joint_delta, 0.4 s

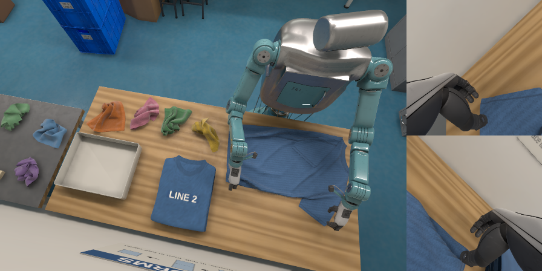R joints 34 14 -10 90 12 -78 10, 590 -256 843, 0 0 -100, 100 0 0, 45, tips 15 17 124, 22 77 125, 4 77 125. L joints 52 12 -20 61 15 -66 13, 674 230 844, 0 0 -100, -100 -1 0, 40, tips 15 -19 124, 22 -74 125, 4 -74 125. Torso joints 301. Base. Camera 816 -358 1982, -36 -8 -93, -20 98 -1

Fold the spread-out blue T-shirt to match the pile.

R498499499492500508499501t500500500i500500500m500500500 L497498499495499506501501t500500500i500501500m500501500 B500500500
